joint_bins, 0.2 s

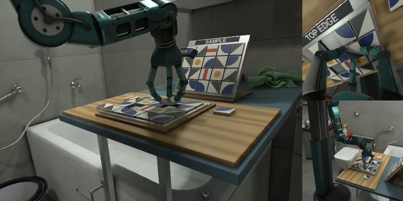R joints 11 10 92 31 -76 131, 488 -23 67, 0 2 -100, -80 -61 -1, 43, tips 0 -28 152, 27 15 152, -26 15 153. Torso joints 829. Base. Camera 43 -473 211, 62 75 -24, 75 -65 -8

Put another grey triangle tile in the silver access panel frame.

128 127 123 129 133 125 49 128 128 128 128 128 128 128 128 128 128 128 128 128
